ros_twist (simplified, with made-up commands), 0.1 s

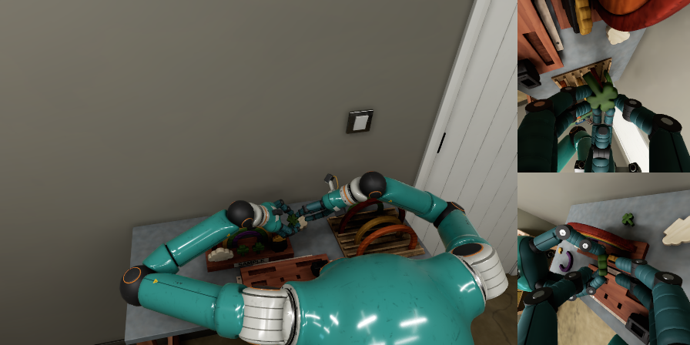R 405 32 189, 32 69 -65, 38 -72 -58, 29, tips 0 -24 145, 12 23 147, -12 22 146. L 412 69 169, 35 -72 -60, 89 5 46, 27, tips 0 21 145, 12 -22 146, -12 -23 146. Base. Camera -372 332 1016, 76 -16 -63, -21 -98 -1

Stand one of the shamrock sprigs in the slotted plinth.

right_twist: {linear: {x: 0.022, y: 0.066, z: -0.063}, angular: {x: 0.01, y: -0.06, z: -0.01}}
right_gripper: {position: 0.028}
right_thumb: {thumb_x: 0.000, thumb_y: 0.019, thumb_z: -0.001}
right_index: {index_x: 0.000, index_y: -0.015, index_z: 0.004}
right_middle: {middle_x: 0.000, middle_y: -0.013, middle_z: 0.001}
left_twist: {linear: {x: 0.000, y: 0.000, z: 0.000}, angular: {x: 0.00, y: 0.00, z: 0.00}}
left_gripper: {position: 0.012}
left_thumb: {thumb_x: 0.000, thumb_y: 0.000, thumb_z: 0.000}
left_index: {index_x: 0.000, index_y: 0.000, index_z: 0.000}
left_middle: {middle_x: 0.000, middle_y: 0.000, middle_z: 0.000}
cmd_vel: {linear: {x: 0.000, y: 0.000}, angular: {z: 0.00}}
